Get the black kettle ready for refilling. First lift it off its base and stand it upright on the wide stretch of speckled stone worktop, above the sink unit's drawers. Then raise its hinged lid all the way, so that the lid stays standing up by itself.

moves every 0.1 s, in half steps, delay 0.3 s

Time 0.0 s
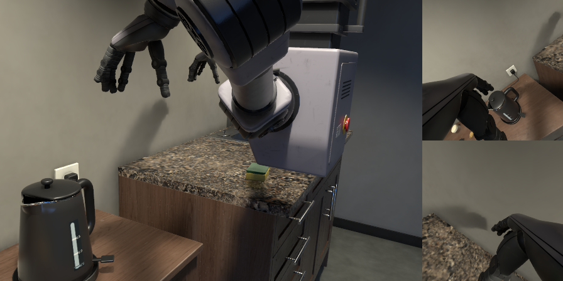C514 R491526601500600500412500548096t515488623i526605624m505606625r484606622l460602603e587455563 L462518425500600500588500452096t515512623i526395624m505394625r484394622l460398603e500489336

hold
Rt507504501i500503499m500501500
Rt537527501i501509496m500509499r500504499
Rt557557487i503525486m500522495r499514495l499505497
Rt548580466i504532477m500538483r497528485l498510493
Rt507585454i503528476m500534480r497530480l496516486
Rt484558466i502514486m500520484l496516484
Rt481527484i501505495m500508492r499509492l499507493
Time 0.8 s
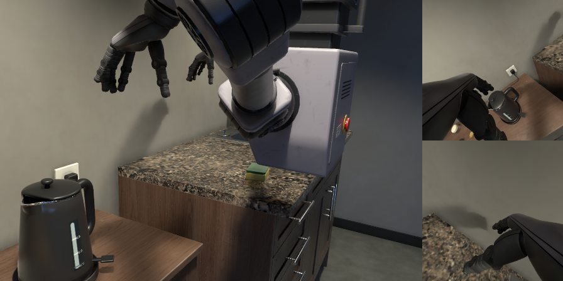C514 R491526601500600500412500548080t567528618i528622616m505624622r483617618l460605601e587455563 L462518425500600500588500452096t515512623i526395624m505394625r484394622l460398603e500489336

Rt489508497i500501499m500502498l499503497
Rt496502500i498481511m500489508r500496503l500500499
Rt501498502i496457513m500463517r502476514l502491505
Rt503496503i495448502m500444510r505453513l506471510
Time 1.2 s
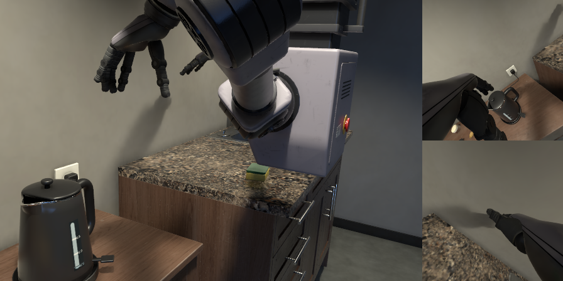C514 R491526601500600500412500548032t562600576i530641600m505653603r480643600l457618590e587455563 L462518425500600500588500452096t515512623i526395624m505394625r484394622l460398603e500489336

Rt501497503i497464492m500452497r505450503l509460503
Rt504496502m500472493r503465494l507466496
Rt503498501i500495497m500489496r501485494
Rm500496498r500494496l501494498
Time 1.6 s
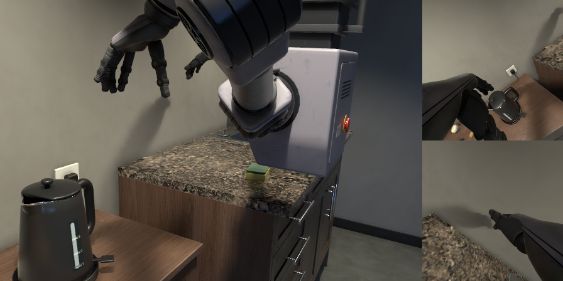C514 R491526601500600500412500548000t561598579i525589610m505602618r484604615l461597599e587455563 L462518425500600500588500452096t515512623i526395624m505394625r484394622l460398603e500489336

Rr500497497l501496498
B499502501
B495508504
Rl500500499 B490517508
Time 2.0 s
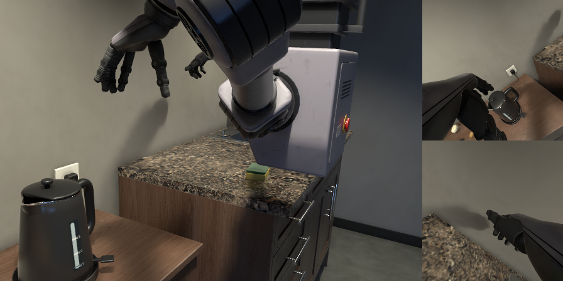C514 R491526601500600500412500548000t564596580i524580605m505584611r486579607l467571593e587455563 L462518425500600500588500452096t515512623i526395624m505394625r484394622l460398603e500489336

B486527512
B481535516
B477541520
B473547523
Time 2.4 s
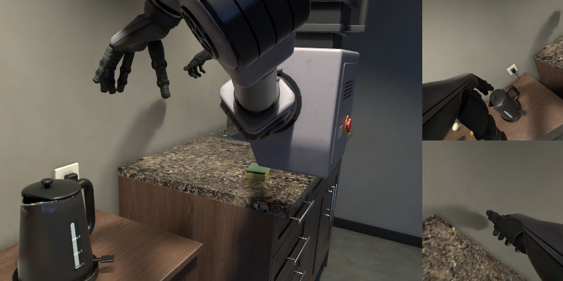C514 R489526595500600500411500546000t564596580i524580605m505584611r486578605l467568591e585455556 L463519418500600500589500454096t515512623i526395624m505394625r484394622l460398603e503489328

B470553525
B468556527
B466559529
B465561530
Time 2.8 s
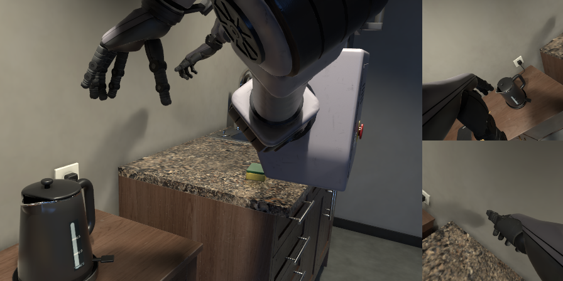C514 R481526570500600500409500541000t564596580i524580605m505584611r486578605l467569591e579455535 L466518392500600500591500459096t515512623i526395624m505394625r484394622l460398603e512489302

B465560529
B465560529
B467557527
B470553526
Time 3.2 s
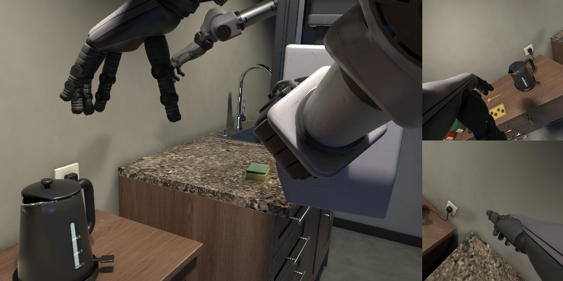C514 R472526534500600500406500533000t564596580i524580605m505584611r486578605l467569591e573455508 L473518356500600500594500467096t515512623i526395624m505394625r484394622l460398603e527489270

B472550524
B476543521
B479537518
B483530514
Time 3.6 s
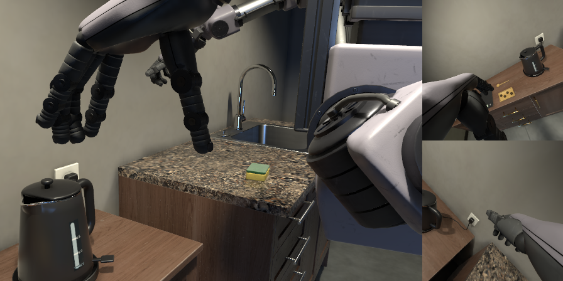C514 R468526500500600500403500525000t564596580i524580605m505584611r486578605l467569591e570455483 L482518322500600500597500475096t515512623i526395624m505394625r484394622l460398603e542489242

B488521510
B493513506
hold
hold
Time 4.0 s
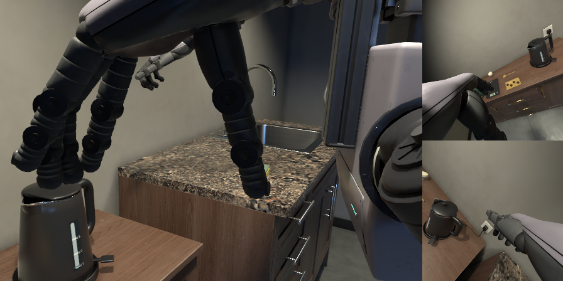C514 R466526479500600500402500521000t564596580i524580605m505584611r486578605l467569591e570455469 L489518302500600500598500479096t515512623i526395624m505394625r484394622l460398603e552489227

hold
hold
R499510506491500504500
R498520511481498508500
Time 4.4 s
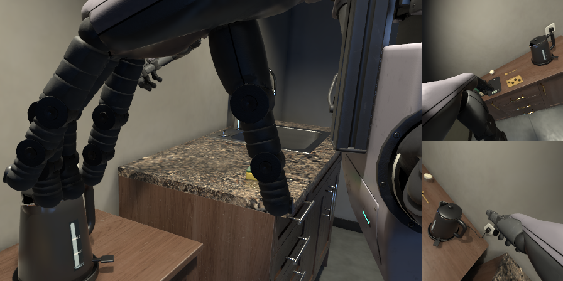C514 R466526476500600500402500520000t564596580i524580605m505584611r486578605l467569591e570455468 L490518300500600500598500480096t515512623i526395624m505394625r484394622l460398603e553489226

R498528514474498511500
R496534515468498513500
R495538513466498514500
R492540513464498515500
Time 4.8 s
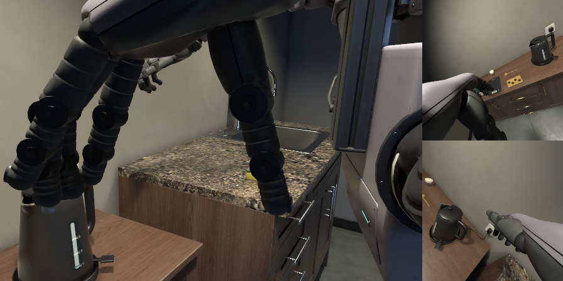C514 R466528477496600491402498519000t564596580i524580605m505584611r486578605l467569591e573464477 L490518300500600500598500480096t515512623i526395624m505394625r484394622l460398603e553489226

R491540511465500517500
R488542511465500517500
R484542509464500515500
R483542510464500515500e496642530
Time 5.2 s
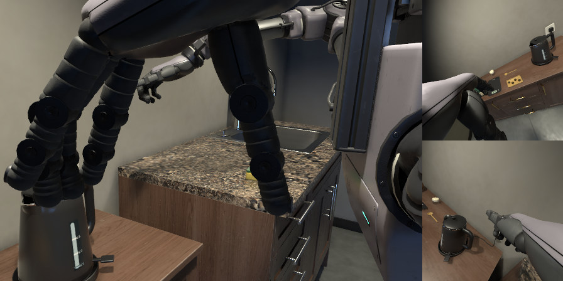C514 R464536479486593466402492519000t564596580i524580605m505584611r486578605l467569591e577488493 L490518300500600500598500480096t515512623i526395624m505394625r484394622l460398603e553489226

R479544508464500515500e489672522
R472550502463498514500e480672509
R468550503463498514500e470644492 Le496500498
R462552502463500514500
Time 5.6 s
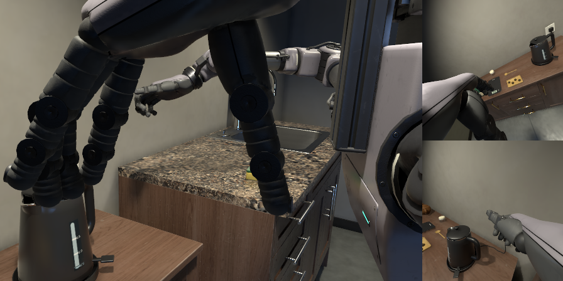C514 R460544480476579443403486522000t564596580i524580605m505584611r486578605l467569591e577520500 L490519300500600500598500480096t515512623i526395624m505394625r484394622l460398603e554489226

R460552499465500513500
R452552497464500511500
R447554494464500511500
R443552492464500511500
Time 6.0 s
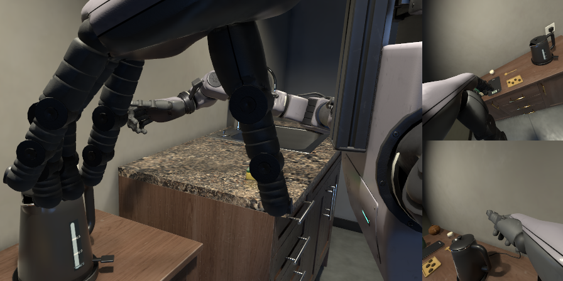C514 R453554480469558425405483525000t564596580i524580605m505584611r486578605l467569591e569549496 L491519300500600500598500480096t515512623i526395624m505394625r484394622l460398603e553489226

R439552489463500509500
R437554483461502508500
R434558476463500507500
R436562469463500507500
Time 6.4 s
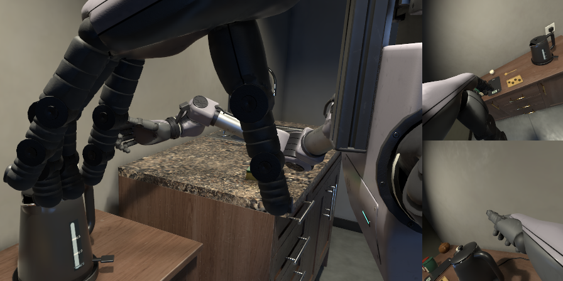C514 R441564478466533412406483530000t564596580i524580605m505584611r486578605l467569591e555570485 L490518300500600500598500480096t515512623i526395624m505394625r484394622l460398603e553488226

R440566457462500505500
R446570448463498504500
R456560448470498502500
R465546454477498502500
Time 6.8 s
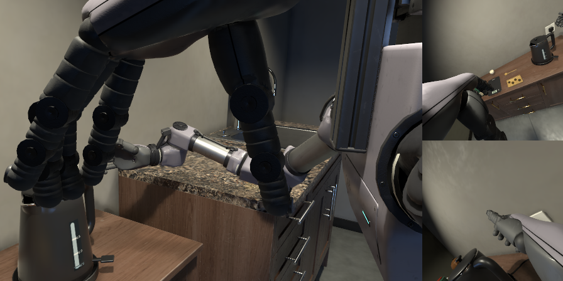C514 R427576472466505406407487533000t564596580i524580605m505584611r486578605l467569591e539580472 L490518300500600500598500480096t515512623i526395624m505394625r484394622l460398603e553488226

R484526474488500501500
hold
R501502502
hold
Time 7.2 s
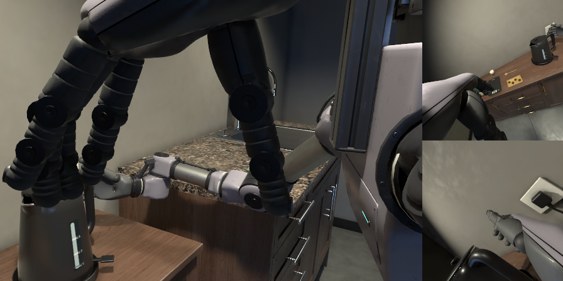C514 R419586462468484407406492534000t564596580i524580605m505584611r486578605l467569591e529583463 L491518300500600500598500480096t515512623i526395624m505394625r484394622l460398603e553489226

hold
hold
hold
hold
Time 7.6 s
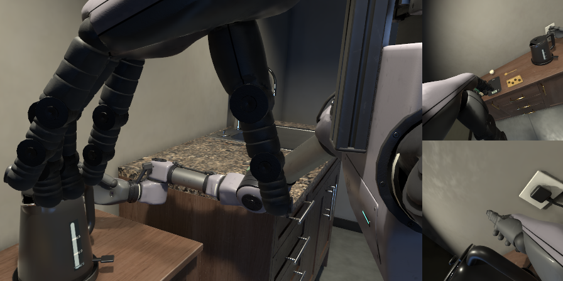C514 R419587461467484407406492534000t564596580i524580605m505584611r486578605l467569591e529583463 L490518300500600500598500480096t515512623i526395624m505394625r484394622l460398603e553489226

hold
R500500503
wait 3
R506506471
R511510443
R511512436
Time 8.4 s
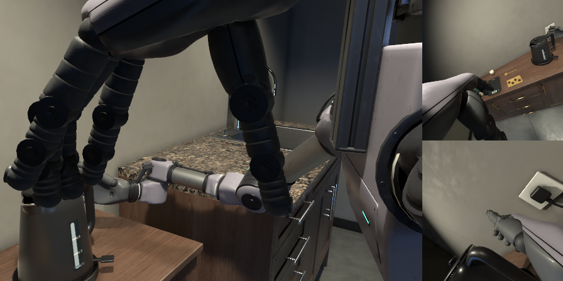C514 R419587462467484407406492534000t564596580i524580605m505584611r486578605l467569591e529582463 L490518300500600500598500480096t515512623i526395624m505394625r484394622l460398603e553489226

R506506449i500495498m500494498r500495498l501496498
R505502465i499487493m500485493r501486492l502489494
R504502478i499488493m500486492r501487492l502490493
R502500489i499489492m500488491r501488491l502491492
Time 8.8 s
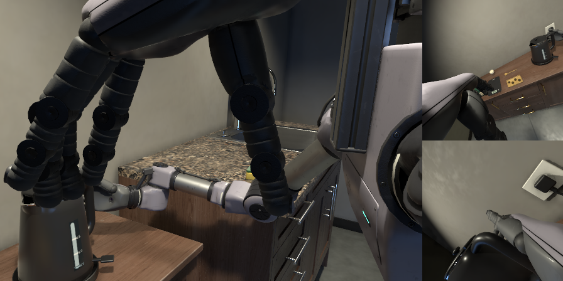C514 R421589451467484407406492534000t564596580i524580605m505584611r486578605l467568591e535589458 L490518300500600500598500480096t515512623i526395624m505394625r484394622l460398603e553489226

Ri499491491m500489490r501490490l501493492
Ri499492490m500490489r501491490l501493491
Ri500493490m500492489r500493489l501495491
Ri500494490m500494489r500494489l501496491
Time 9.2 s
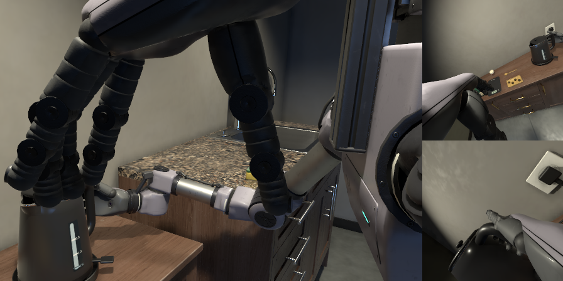C514 R421589448467484407406492534000t565596580i523564595m505566600r487561594l470555581e536591457 L490518300500600500598500480096t515512623i526395624m505394625r484394622l460398603e553489226

Ri500498498m500493488r500494489l500500501
Ri500501502m500493488r500494488l500501502
Rm500494488r500495488
Ri500500499m500500499r500500501l500500499
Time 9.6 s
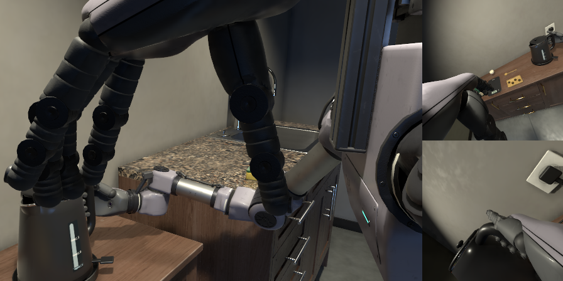C514 R421589447467484407406492534000t565596580i522556584m505555585r488551579l471549571e536591457 L490518300500600500598500480096t515512623i526395624m505394625r484394622l460398603e553489226

Ri500499499m500500499r500500499
Ri500499499
R499498498499500498500i500499498m500500499r500500499
R498486501492500503500i500499498l500499499
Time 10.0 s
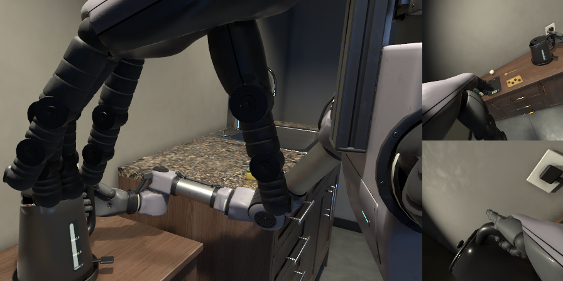C514 R421589447467484407406492534000t565596580i522557585m505550579r488546574l471550573e536591457 L490518300500600500598500480096t515512623i526395624m505394625r484394622l460398603e553489226

R498470501487500506500
R497450502i500499498m500499498r500500499
R497430502
R497418502497500502500t499500500r500500498
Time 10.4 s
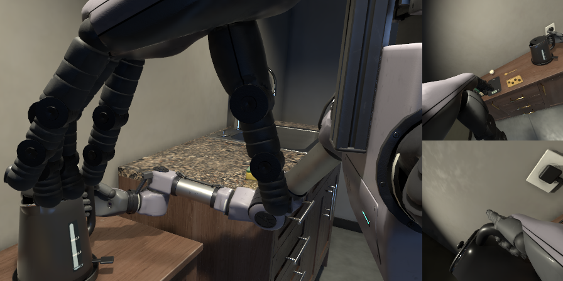C514 R421588448467480408407493535000t565596580i522556585m505550580r488546574l471549572e536591457 L491519300500600500598500480096t515512623i526395624m505394625r484394622l460398603e553489226

R501406504
R503402515494502502500t499501499r500500498
R510404527495504503500t497501499m500500497
R517414545495506503500t497502499r500500498
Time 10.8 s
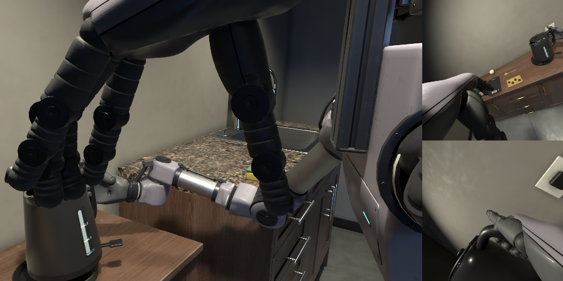C514 R421575448467480408407492535000t564596580i522556587m505549580r488545574l471549572e538590460 L491518300500600500598500480096t515512623i526395624m505394625r484394622l460398603e553489226

R524424559492508503500t496502499
R529438572492508503500t495502499
R534452579494506502500
R536468585494506502500t496501500
